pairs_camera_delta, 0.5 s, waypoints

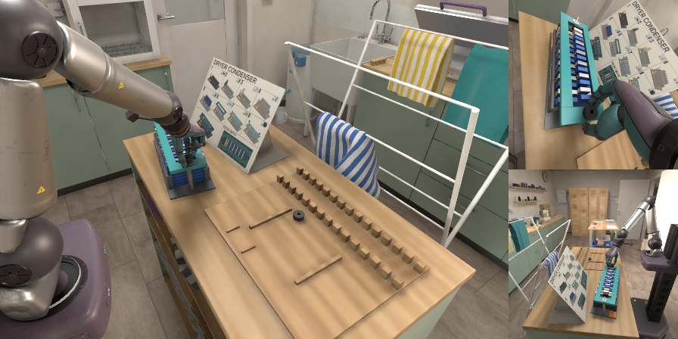R -195 -34 911, 0 82 57, 17 -57 81, 40, tips 15 19 124, 23 74 126, 7 74 126, -10 41 66, -22 39 59. Base. Camera 639, 0 -81 -59

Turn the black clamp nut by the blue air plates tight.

position x=+1 y=-3 z=-1 rotation rx=+1.0 ry=-49.1 rz=-34.8 grip=+1 thumb thumb_x=+0 thumb_y=+0 thumb_z=+0 index index_x=+0 index_y=+0 index_z=+0 middle middle_x=+0 middle_y=+0 middle_z=+0 ring ring_x=+0 ring_y=+0 ring_z=+0 little little_x=+0 little_y=+0 little_z=+0 | base forward=+0 left=+0 turn_left=+0.0
